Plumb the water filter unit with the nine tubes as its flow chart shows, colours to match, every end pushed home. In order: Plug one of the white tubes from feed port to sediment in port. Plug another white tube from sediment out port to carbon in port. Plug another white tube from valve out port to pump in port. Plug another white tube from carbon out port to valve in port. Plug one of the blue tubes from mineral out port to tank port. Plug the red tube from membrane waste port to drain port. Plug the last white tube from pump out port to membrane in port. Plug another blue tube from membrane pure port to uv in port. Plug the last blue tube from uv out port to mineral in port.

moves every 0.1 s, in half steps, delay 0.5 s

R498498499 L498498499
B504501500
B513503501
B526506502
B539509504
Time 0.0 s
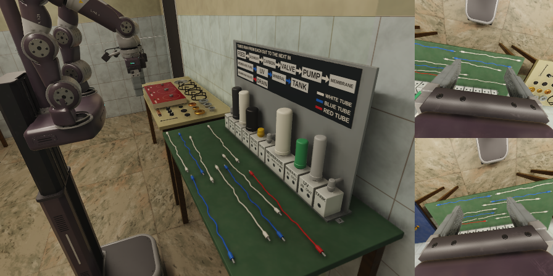C528 R423569490500600500468500595094e368478465 L411574552501600500468500595094e352480553

R515504511 B549511504
L511504509 B556513505
B560514505
B559514505
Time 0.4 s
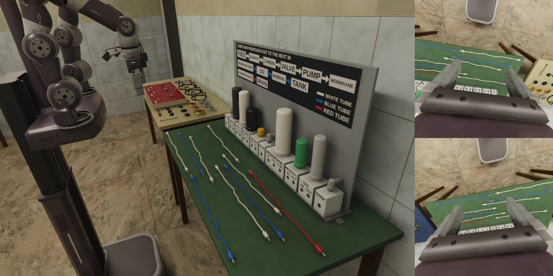C528 R425568491501600500467500595094e370478467 L412573553501600500468500595094e354479555

B556513505
B550511504
B541509503
B529507503
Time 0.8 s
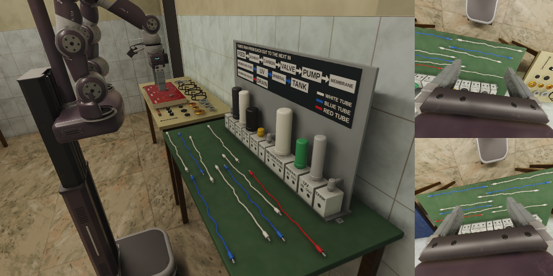C528 R446569505500600500466500594094e388478478 L432574567501600500467500594094e371480565

B517504502
hold
hold
hold
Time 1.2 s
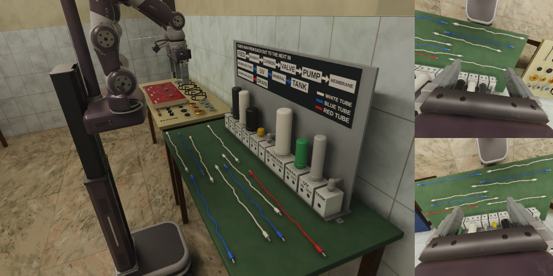C528 R466569519500600500465500594094e409478491 L452574581501600500465500594094e391479579

hold
hold
hold
hold
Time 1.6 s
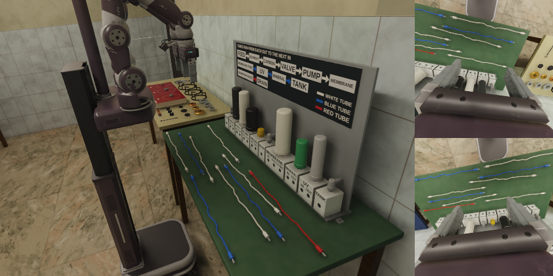C528 R471569523500600500465500594094e416478496 L456574585501600500465500594094e397479584

hold
hold
hold
R498500499 L498500499
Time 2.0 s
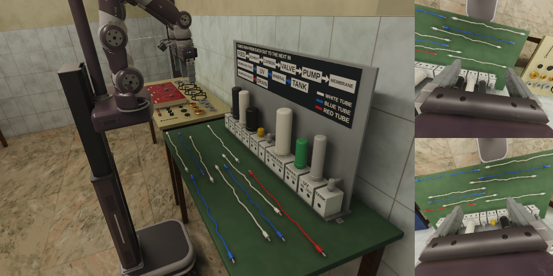C528 R470569523500600500465500594094e416478496 L456574584501600500465500594094e398480583

R500508500e500508500 L500508500e500508500
R500518500e500518500 L499518502e500518500
R499526502e500530500 L499526502e500530500
R497534501e500538500 L498534499e500538500
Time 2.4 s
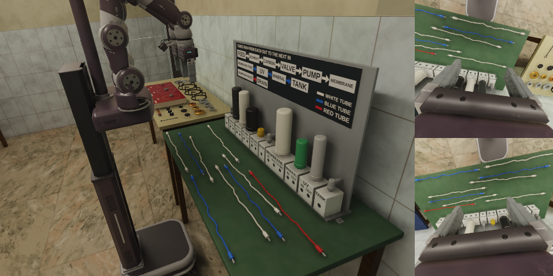C528 R471569523500600500465500594094e417478496 L456574584501600500465500594094e398480584

R498544499e502542501 L498544499e502542501
R498552499e505542503 L498552499e506544501
R498550499e504542502 L498550499e504544500
R500542500e500542500 L500542500e500542500
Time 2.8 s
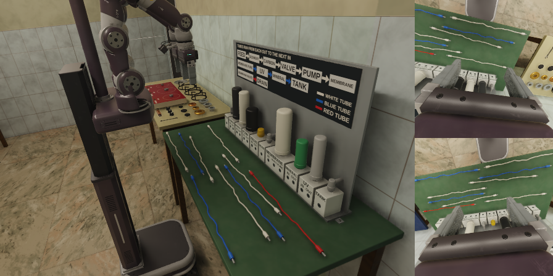C528 R471572523500600500465500594094e417480496 L456577584501600500465500594094e398481584

R498540499e500542500 L499538502e500542500
R497540501e500542500 L497540501e500542500
R497538501e498542499 L498538499e498540499
R498538499e500542500 L498540499e500542500
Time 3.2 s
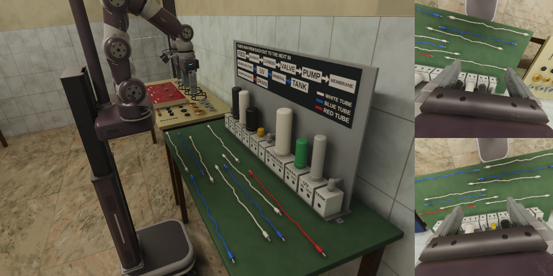C528 R471582523500600500465500594094e417488497 L456587584500600500465500594094e399490584

R498538499e500542500 L498538499e500542500
R500540500e500542500 L500540500e500542500
R499542502e502542501 L500542500e500542500
R497542501e500542500 L498540499e500542500
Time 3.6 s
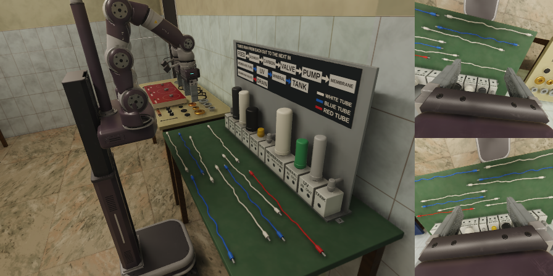C528 R471591523500600500465500594094e417497497 L456596584501600500465500594094e399499584

R498540499e500542500 L498538499e500540500
R498538499e498542499 L497538501e500540500
R498536499e498540499 L499538502e500542500
R498540499e500542500 L498542499e500544500
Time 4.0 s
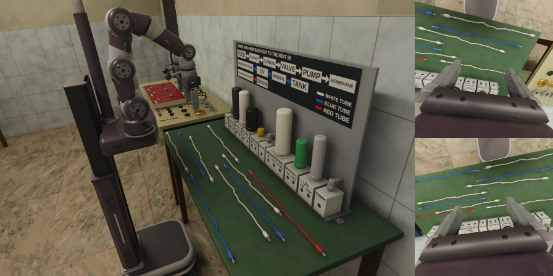C528 R471600523500600500465500594094e417506497 L456605584501600500465500594094e399508584

R500540500e500542500 L498542499e500544500
R499542502e502542501 L498542499e500542500
R497540501e500542500 L499538502e500540500
R498540499e500542500 L499540502e500542500
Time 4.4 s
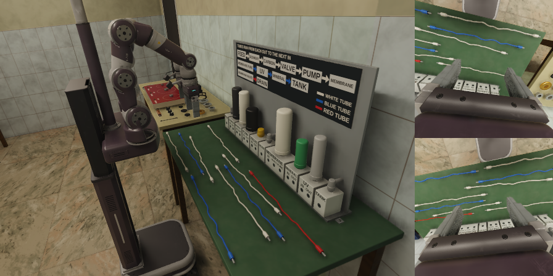C528 R471609523500600500465500594094e417515497 L456614584501600500465500594094e399517584

R498538499e498542499 L498538499e498542499
R498534499e496542498 L498534499e496542500
R498524499e495538497 L498524499e494536499
R498514499e496524498 L498514499e496522500
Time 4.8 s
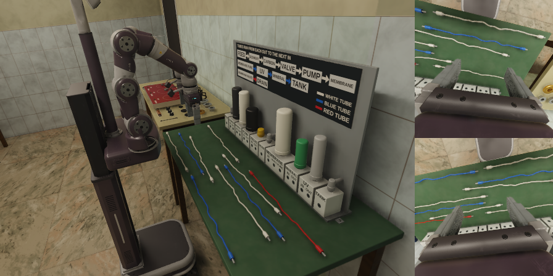C528 R471618523500600500465500594094e417524497 L456623584501600500465500594094e399526584

hold
hold
R507508504501508498460 L503508513501492498460
R516518508502518496460 L507516526501484498460
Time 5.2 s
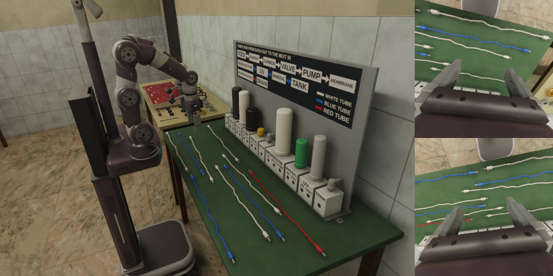C528 R471626523500600500465500594094e417533496 L456631584501600500465500594094e398535584

R525528512500526496460 L514526540502476496460
R531536513501532494461 L518532549503470495467
R535538515501536494500 L519534552505466494500
R536538513501536494500 L519532552505464494500
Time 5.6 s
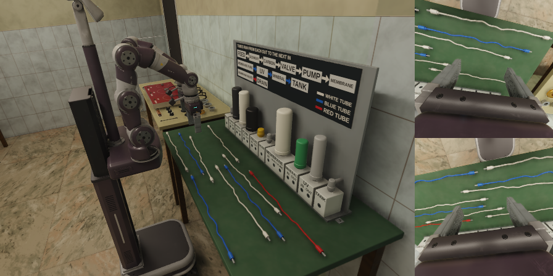C528 R471627523501600500465500594094e416536496 L456632584501600500464500593094e397538584

R536536513500536491500 L519532552505466494500
R536538513500538491500 L520534554505466494500
R535536515500536491500 L520534554507466495500
R537536516499536493500 L520534554507464495500
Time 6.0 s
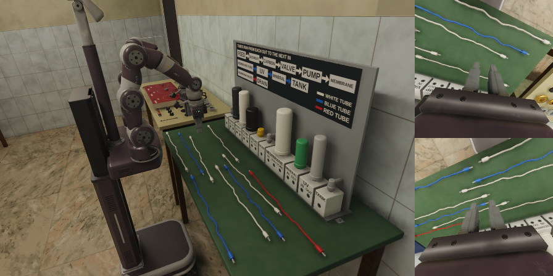C528 R477634525504600500485500599022e422537499 L459638593503600502447500585021e402539585

R538538514499536493500 L520532554507466495500
R538538514499536493500 L520534554506466496500
R536536513497536492500 L520534554506466496500
R537536511497536492500 L520532554509466495500
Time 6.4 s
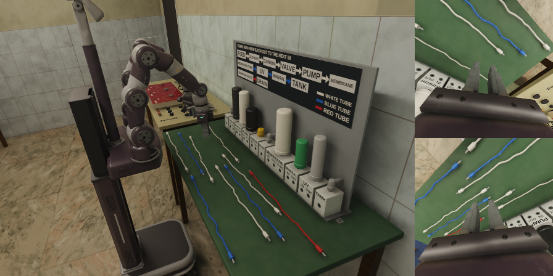C528 R485642528509600499513500599022e432539504 L464645604506600506427500569021e409542589

R539536512497536492500 L520532554509466495500
R539538512496536494500 L520532554508464497500
R539536512496536494500 L522532555508466497500
R539536512495536493500 L522532555508466497500
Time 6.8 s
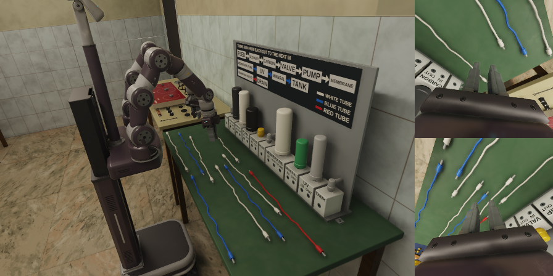C528 R493650532512599495538500592022e442544510 L468653616506599511412500548021e417546594

R539536512495536493500 L522532555508466497500
R539536512496536494500 L521532557509466500500
R541536511496536496500 L521532557509466500500
R541536511494536495500 L522532555509466500500
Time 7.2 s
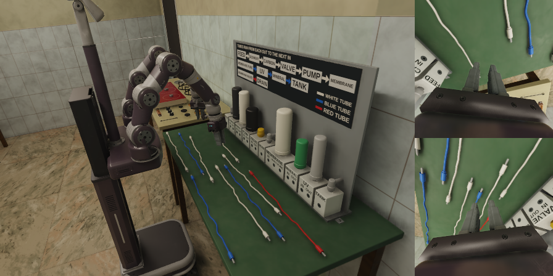C528 R502658535514598488562501579022e451550517 L473660628504598518403500524021e425552600

R539536511494536495500 L522532555509466500500
R538534510496534496500 L520530554507468499500
R530526508496526496500 L516524544507474499500
R520518505497518496500 L512516530506482501500
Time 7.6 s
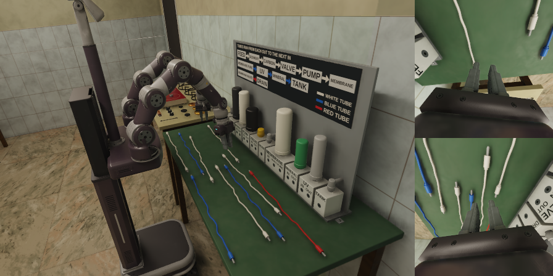C528 R510667538513597481581500559022e460559523 L478668640499597523400499499021e433561606

R509508500498510499500 L505506513504490500500
hold
hold
hold
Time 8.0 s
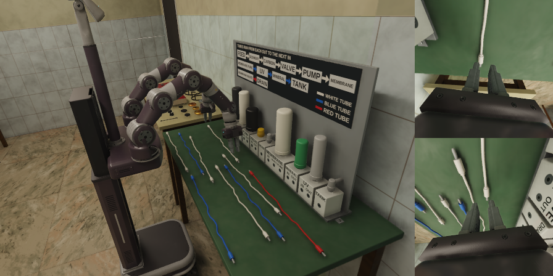C528 R519674540510596474593501536022e469571528 L482675652493596526403499475021e440572612

L500498500
hold
R498498499
R498496499
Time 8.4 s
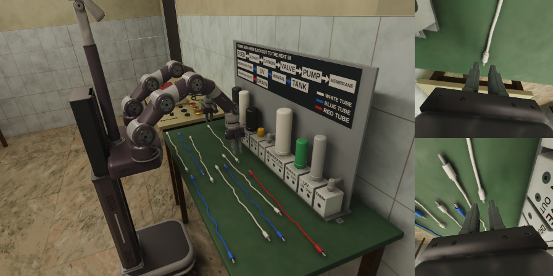C528 R521676541508596472595501530022e472575530 L483676655491596528405500469021e442576614

hold
hold
hold
R495524502501498498500 L496520496498500499500
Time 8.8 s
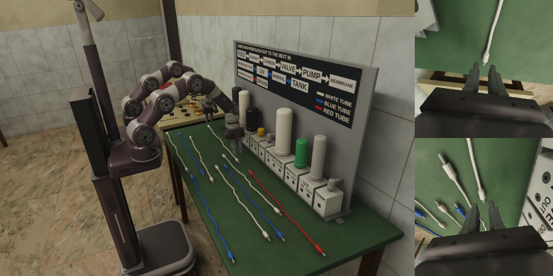C528 R521676541508596472595500530022e472575530 L483676655491596528405500469021e442576614

R491546505501496498500 L495542493
R494546504 L496544494
R497534501 L499534497
R496526498 L497526496
R496520498e513512506 L496520498e502512501
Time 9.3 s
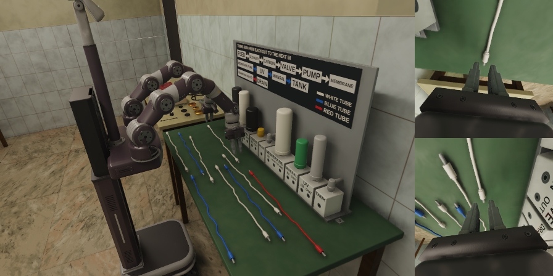C528 R521676541508596472595500530022e472575530 L483676655491596528405500469021e442576614

R498510499 L498510499
hold
hold
hold
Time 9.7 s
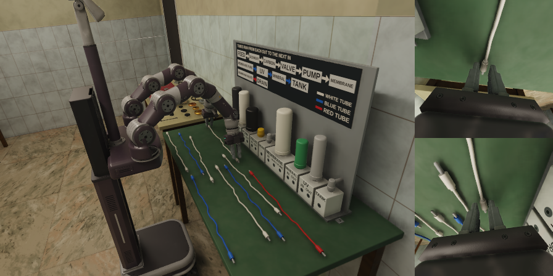C528 R520685542509596472595500532022e473580532 L483685654491596527405500469021e444581615

R499502497500500500478 L499500497500500500478
hold
hold
hold
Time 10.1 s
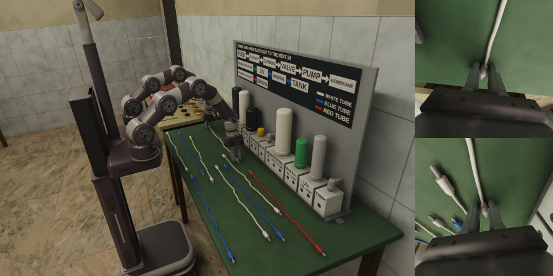C528 R520688542510596472595500532022e475581533 L483688654491596527405500469021e445583616

hold
hold
R498476499500498500500 L496474498500502500500
R497446501500494500500 L497444496500506500500
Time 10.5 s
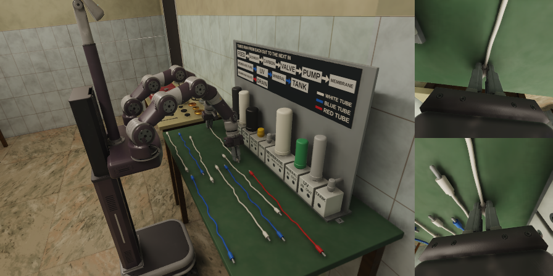C528 R520688542510596472595499532013e475582533 L483688654491596527405500469013e445583616

R496414507500490500500 L496412494500510500500
R491398513500484500500 L496398489500516500500
R488398525501474498500 L496398485501526498500
R484412537504466497500 L501412480499532497500
R482436545504462497500 L501436476499536497500
R482460549504462497500 L502460474500538496500
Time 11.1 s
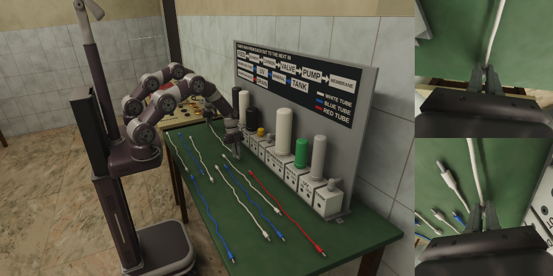C528 R520681542511596473594499535013e473578532 L483680654492596528404500472012e443579615

R484480550504462497500 L502480474500538496500
R482490549504462496500 L503490475498536495500
R482496549504462496500 L503494475498536495500
R481498551505462498500 L503496475498538495500
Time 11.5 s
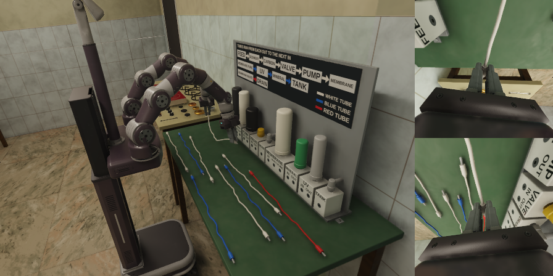C528 R517661548518596477585497553013e464564530 L483661651500596529400503491012e435564610

R482502549505462498500 L505500476498536495500
R484504550506460496500 L507506477496536494500
R486506551506460496500 L509508478496538494500
R486508551505462498500 L511508478496538496500
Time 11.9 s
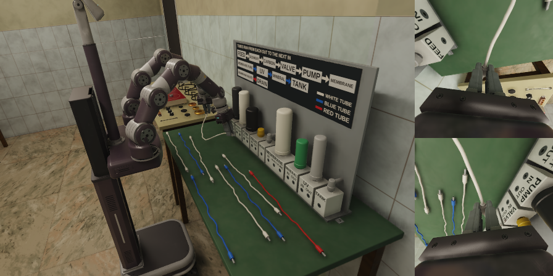C528 R514657559526595485566493575013e458560532 L484657646511596527402506519012e430558607

R488512552506462501500 L511512478497538496500
R488516552507462499500 L512514479497538496500
R490518551507462499500 L514518480496538496500
R493522550507462499500 L518522482496538496500
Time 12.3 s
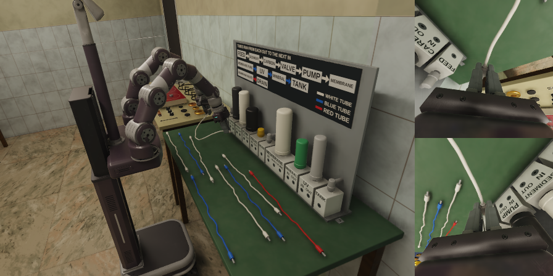C528 R511658570531595497541490590013e455559534 L485658641522595522411510545012e427556606

R498526550506462501500 L521526484496538496500
R503530548506462501500 L526530488496538496500
R511540546506462501500 L530540493496538496500
R519548543506462501500 L536546495496536496500
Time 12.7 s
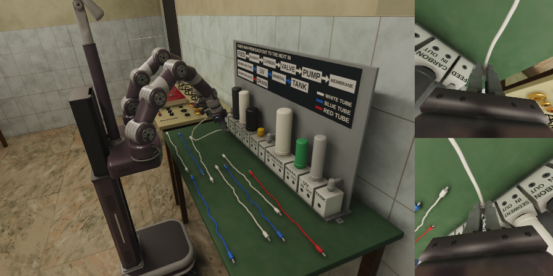C528 R508661582531595509514486598013e454561537 L488661637529595512427513567012e428556607

R523544531504470500500 L534544499497528496500
R522536520504480500500 L528534503498520499500
R512520508503490499500 L513518502500512500500
R502506501502496501500 L503504499501504498500
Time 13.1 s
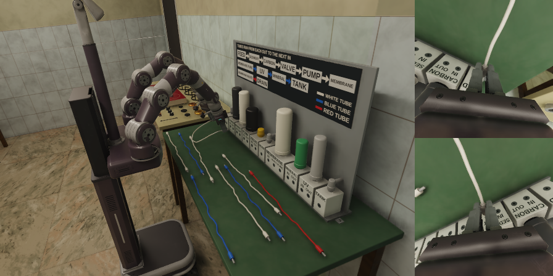C528 R508667593526594521486482597013e457567541 L493668634533594500449517584012e431562610

hold
hold
hold
hold
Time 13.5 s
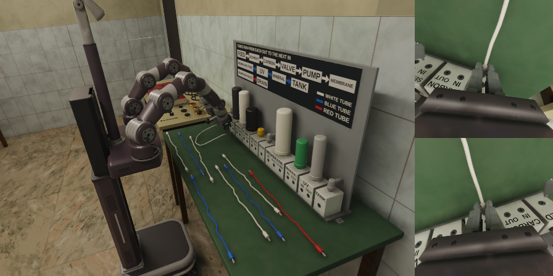C528 R513677600521594528468480592013e463577545 L500677635533594492466520592012e438572615

R499498497
L497496496
hold
hold
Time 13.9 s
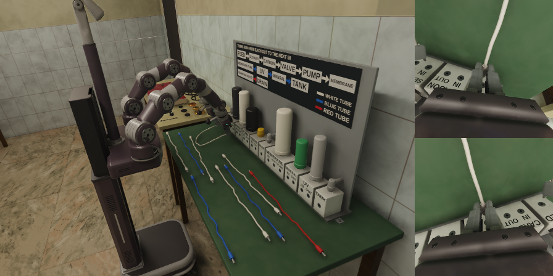C528 R513677600520594528467479592013e464578545 L500677635534594492467520592012e438573615

L499498497
hold
R504498500501500498500 L503498504
R514496503 L512500512
R521496503501502498500 L521500517501500498500
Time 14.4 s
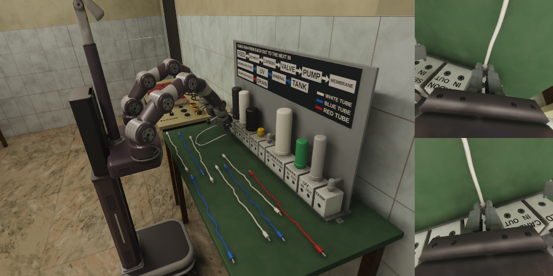C528 R513677600520594528467479592013e464578545 L500677635534594492467520592012e438573615

R522498504 L526500515
R520498505501500498500 L524498510
R516498503 L518498504
R516496503 L516498503
R518498504 L518496504
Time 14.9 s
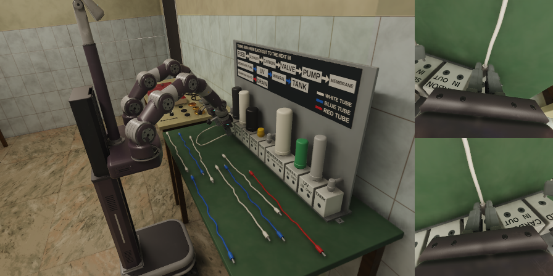C528 R514677600521594529467479592013e464579545 L501677636534594492467520592012e439574616

R523498507 L524498505
R527496509 L530498508
R530496511 L531498509
R532496511 L535498511
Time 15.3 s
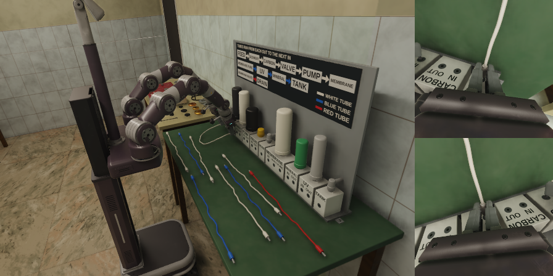C528 R519677602522593529467480592013e466582546 L506677639534594492467520592012e441578617

R537496511 L539498512
R540496513 L541498511
R540496513 L541498511
hold
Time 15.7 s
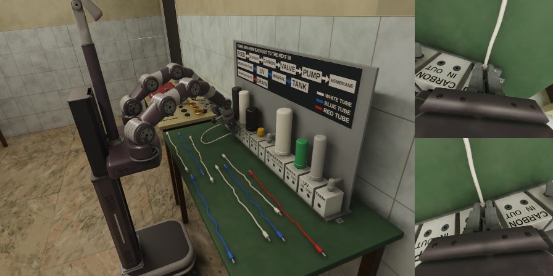C528 R521677603520594528467480592013e468586546 L508677640533594491467520592012e443581618

hold
hold
hold
R521496508 L524498505
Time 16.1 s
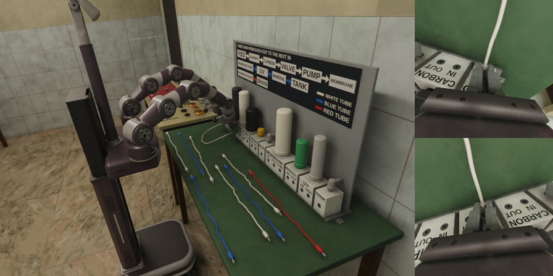C528 R522677603518595527467480592013e469589546 L509677640531594491467520592012e444583618

R508498502 L511500501
R498498499 L501500498
R493498496 L494502495
R492498494 L495500493
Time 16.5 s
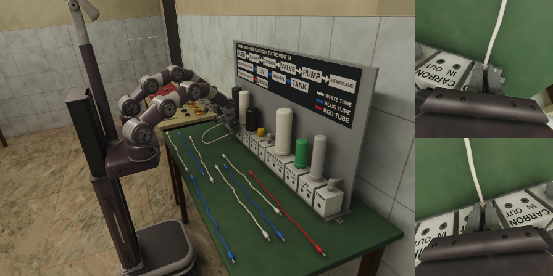C528 R522677603518595527467480592013e470590547 L509677640531595491467520592012e444584618

L495500493
hold
hold
R494498495500500500510 L495500493500500500510
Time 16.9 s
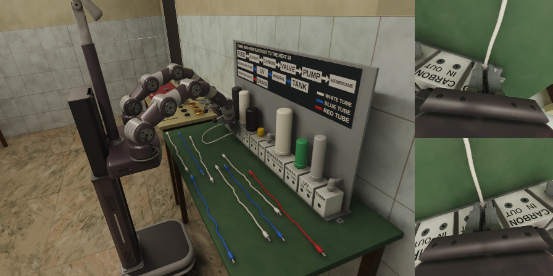C528 R522677603521594528467480592013e468586546 L510677640533594492467520592012e443581618

R494498495500500500509 L496500494
R496498496
R494496495499502502500 L496494498
R486484488499508502500 L487474498500492500500
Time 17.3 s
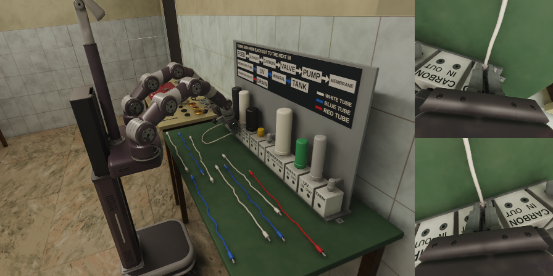C528 R522677603522593529467479592013e468584546 L510677640535593492467520592012e442579617

R473470478497516501500 L472452497500484500500
R460458463498526499500 L451440496502474501500
R451462447496534500500 L433440496504466502500
R445468439496538500500 L422450495503462504500
